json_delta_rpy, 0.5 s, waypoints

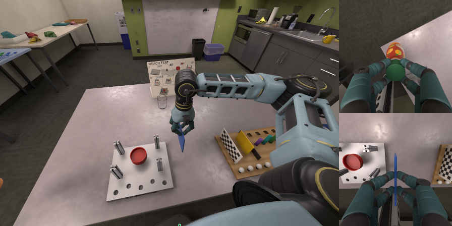R 389 -215 1010, 0 -1 -100, -26 -96 1, 0, tips 19 -7 130, 19 8 131, -19 7 131, -19 -8 130. L 491 471 1146, 0 0 -100, 74 -67 0, 16, tips 19 16 130, 19 -16 130, -19 -13 130, -19 12 130. Base. Camera 128 -34 1421, 64 -31 -71, -43 -90 0

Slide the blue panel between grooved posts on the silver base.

{"right": {"position": {"x": 42.4, "y": 147.9, "z": 16.4}, "rotation": {"roll": 0.6, "pitch": -0.3, "yaw": 0.0}, "thumb": {"thumb_x": 0.0, "thumb_y": 14.9, "thumb_z": -7.2}, "index": {"index_x": 0.0, "index_y": -23.1, "index_z": -13.4}, "middle": {"middle_x": 0.0, "middle_y": -21.9, "middle_z": -12.9}, "ring": {"ring_x": 0.0, "ring_y": 22.1, "ring_z": -12.4}}, "left": {"position": {"x": -0.3, "y": 0.1, "z": 1.7}, "rotation": {"roll": -0.1, "pitch": 0.0, "yaw": 0.0}, "grip": 0.00, "thumb": {"thumb_x": -1.2, "thumb_y": -24.9, "thumb_z": -12.9}, "index": {"index_x": 6.0, "index_y": 36.0, "index_z": -24.5}, "middle": {"middle_x": 7.0, "middle_y": 28.0, "middle_z": -17.0}, "ring": {"ring_x": 7.0, "ring_y": -29.0, "ring_z": -17.0}}, "base": {"forward": -0.1, "left": 0.2, "turn_left": 0.0}}
